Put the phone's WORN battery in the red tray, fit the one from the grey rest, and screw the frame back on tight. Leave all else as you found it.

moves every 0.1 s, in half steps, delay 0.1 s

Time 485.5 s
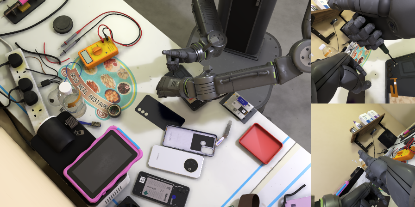C567 R504813407464490407408486537000t558578567i520536549m505535543r489534539l476531541e527818510 L501836402480598507592521468007t513475604i513447606m505463562r492466555l482467550e601781404

R502492504
R502490504
hold
hold
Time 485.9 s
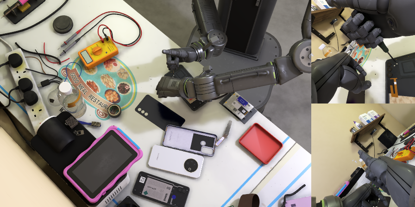C567 R504812407464490407408486537000t558578567i520536549m505535543r489534538l476531541e527818511 L501836402480598507592521468007t513475604i513447606m505463562r492466555l482467550e601781404

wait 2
R501502502
hold
R501504502
R501504502
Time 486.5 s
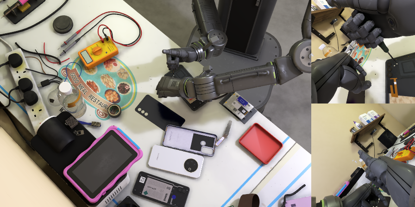C567 R504813407464490407408486537000t558578567i520536549m505535543r489534538l476531541e527818511 L501836402480598507592521468007t513475604i513447606m505463562r492466555l482467550e601781404

R501506502
hold
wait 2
R500496500
R500492500
